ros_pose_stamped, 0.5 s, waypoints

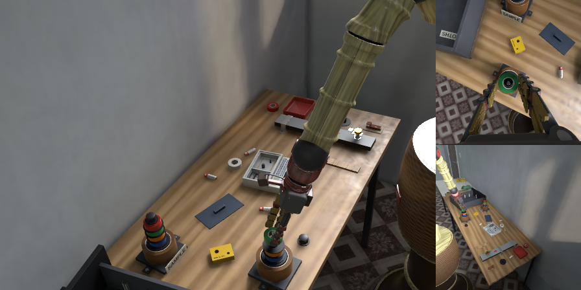R 561 255 165, 32 2 -95, 5 -100 -1, 49. Base. Camera 489 1043 1082, 19 -77 -61, -98 -15 -11
pose: {position: {x: 0.5609, y: 0.2545, z: 0.1645}, orientation: {x: -0.987, y: -0.026, z: -0.161, w: 0.008}}
gripper: {position: 0.0488}
base: {forward: 0.0000, left: 0.0000, turn_left: 0.000}

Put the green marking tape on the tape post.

pose: {position: {x: 0.5612, y: 0.2547, z: 0.1529}, orientation: {x: -0.987, y: -0.026, z: -0.161, w: 0.008}}
gripper: {position: 0.0390}
base: {forward: 0.0002, left: 0.0001, turn_left: 0.000}
